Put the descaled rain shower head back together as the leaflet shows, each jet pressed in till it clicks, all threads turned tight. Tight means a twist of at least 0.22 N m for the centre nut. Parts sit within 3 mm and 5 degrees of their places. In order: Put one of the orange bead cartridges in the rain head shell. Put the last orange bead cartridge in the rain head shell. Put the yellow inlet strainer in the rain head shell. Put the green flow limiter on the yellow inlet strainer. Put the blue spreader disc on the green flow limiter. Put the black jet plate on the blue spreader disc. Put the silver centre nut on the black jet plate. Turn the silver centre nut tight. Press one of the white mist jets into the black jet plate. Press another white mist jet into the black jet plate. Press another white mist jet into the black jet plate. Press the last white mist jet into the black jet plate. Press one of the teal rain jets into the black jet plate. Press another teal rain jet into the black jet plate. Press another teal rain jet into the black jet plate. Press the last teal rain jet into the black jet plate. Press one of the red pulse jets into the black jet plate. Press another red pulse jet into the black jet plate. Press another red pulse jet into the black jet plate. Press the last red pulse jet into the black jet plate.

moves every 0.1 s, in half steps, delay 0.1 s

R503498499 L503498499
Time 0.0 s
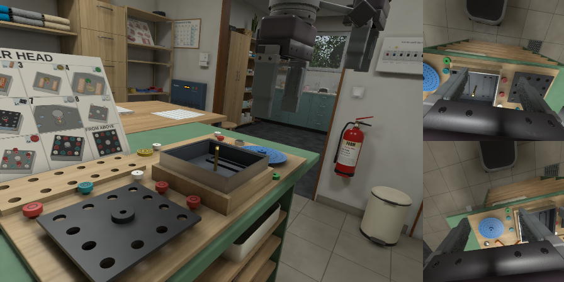C517 R578498385501600500437500422094e623391366 L528518347500600500436500423094e555404317

B505499501
B516495503
B531491507
B543487509
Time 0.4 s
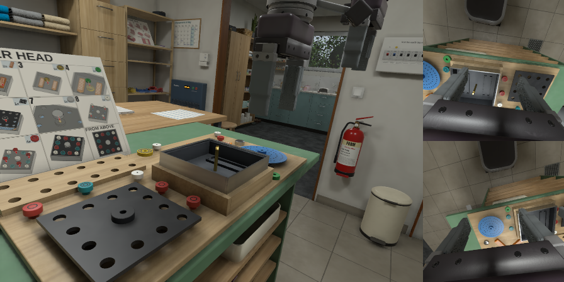C517 R576497386501600500438501422094e621391369 L527518348500600501437500422094e553404319

B550485510
B552485511
B547486510
B536489508
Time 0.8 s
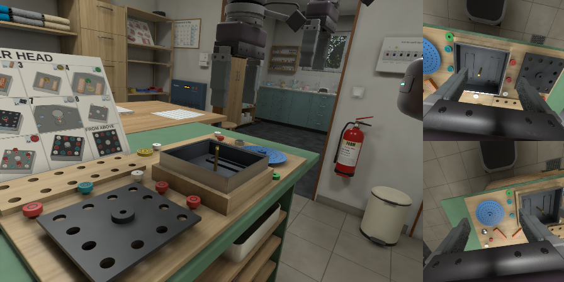C517 R561498403501600499440500420094e607391386 L513519364500600500439500421094e541404335

B522493505
hold
hold
hold
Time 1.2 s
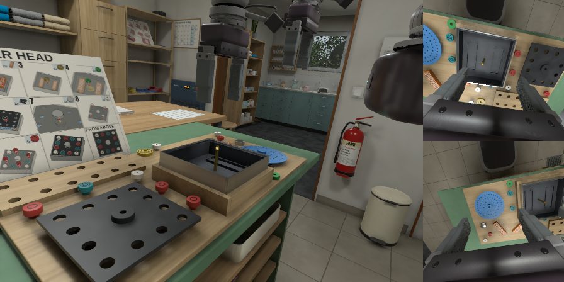C517 R554498411501600499441500419094e601391395 L507518371500600500440500420094e535403342

hold
hold
hold
hold
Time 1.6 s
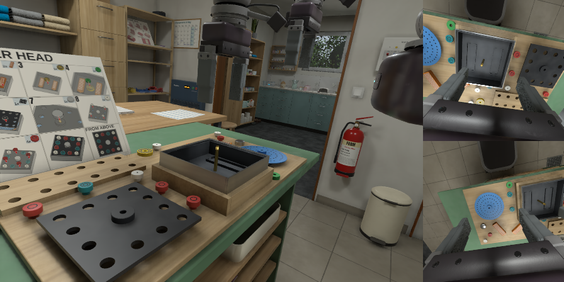C517 R554498411501600500441500419094e600391395 L507518370500600500440500420094e535404342

hold
hold
hold
R483518513500494500500 L477512486500520500500
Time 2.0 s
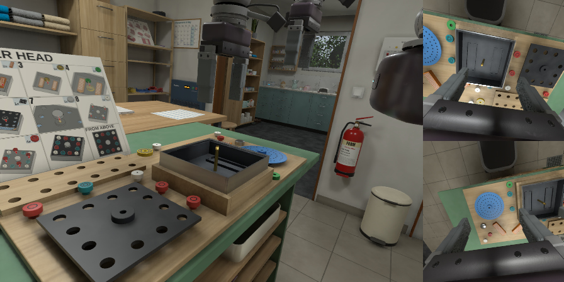C517 R554497410501600500441500419094e600391395 L507518370500600500440500420094e535404342

R465540528500488500460 L451528470500544500500
R443562541500480500460 L427542455500566500500
R431576550502476501460 L411552445500582500500
R426582554501474503484 L410562443500584500500
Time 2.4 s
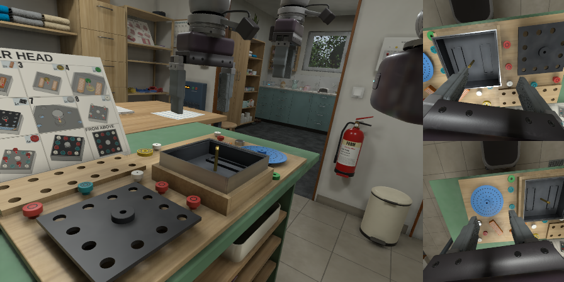C517 R547505416501600499448500414059e590396400 L498524365500600500420500441094e527408341

R425582556501472503500 L419564446501576503500
R429584558501472503500 L446558460501554504500
R429584558501472503500 L474546478499528504500
R429582558503474503500 L494526492499510502500
